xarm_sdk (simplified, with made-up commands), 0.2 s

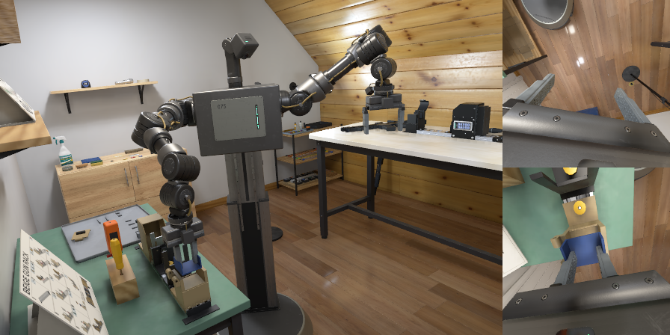R 653 -182 1004, -1 0 -100, -51 86 0, 36. L 352 513 1282, 0 0 -100, 0 100 0, 110. Base. Camera 1572 29 1527, -96 0 -27, 3 100 -9
right.set_servo_cartesian([652.7, -182.1, 1004.5, 180.0, -0.5, -149.2])
right.set_gripper_position(279)
left.set_servo_cartesian([352.5, 513.1, 1281.7, -180.0, 0.0, 180.0])
left.set_gripper_position(850)
base.move(0.0, 0.0, 0.0)

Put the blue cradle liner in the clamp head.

right.set_servo_cartesian([653.5, -181.4, 993.4, 179.5, -0.5, -148.9])
right.set_gripper_position(338)
left.set_servo_cartesian([352.7, 513.2, 1281.6, -180.0, 0.0, 180.0])
